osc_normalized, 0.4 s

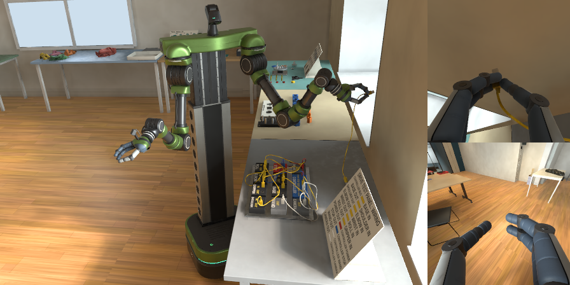R 464 -631 349, 16 -93 -34, -98 -19 8, 25, tips 0 -21 146, 12 20 147, -12 20 147. L 620 576 501, 19 97 -14, 46 -21 -86, 2, tips 0 10 144, 12 -3 143, -12 -15 147. Base. Camera 2090 -711 1147, -86 28 -43, 34 94 -6

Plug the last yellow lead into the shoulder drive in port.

[0.000, 0.000, 0.000, 0.000, 0.000, 0.000, 0.61, 0.000, 0.000, 0.000, 0.000, 0.000, 0.000, 0.000, 0.000, 0.000, -0.266, -0.161, 0.385, 0.079, -0.390, 0.286, 1.00, 0.000, -0.009, 0.001, 0.000, 0.011, -0.001, 0.000, 0.011, -0.006, 0.000, 0.000, 0.000]
